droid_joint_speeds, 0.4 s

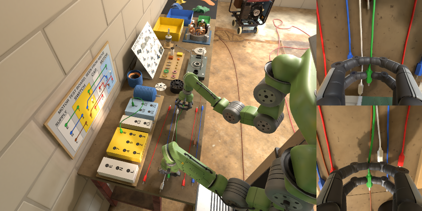R joints 30 -18 69 55 51 -128 18, 452 -389 27, 9 5 -100, 100 -2 8, 0, tips 19 -7 130, 18 6 129, -18 11 131, -18 -12 131. L joints -18 -23 68 61 50 -130 66, 450 65 18, 2 -5 -100, -100 -1 -1, 0, tips 19 5 129, 18 -4 129, -18 -12 129, -18 12 129. Torso joints 746. Base. Camera 400 466 1042, 17 -63 -76, -97 -24 -1

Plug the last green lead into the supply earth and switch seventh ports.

[0.19, 0.62, 0.05, -0.83, 0.85, -0.22, 0.33, 1.00, 0.000, 0.000, 0.000, 0.000, 0.000, 0.000, 0.000, 0.000, 0.000, 0.000, 0.000, 0.000, 0.41, -0.01, -0.07, 0.21, 0.45, 0.24, 0.00, 1.00, 0.000, 0.000, 0.000, 0.000, 0.000, 0.000, 0.000, 0.000, 0.000, 0.000, 0.000, 0.000, 0.002, 0.000, 0.000, 0.000]
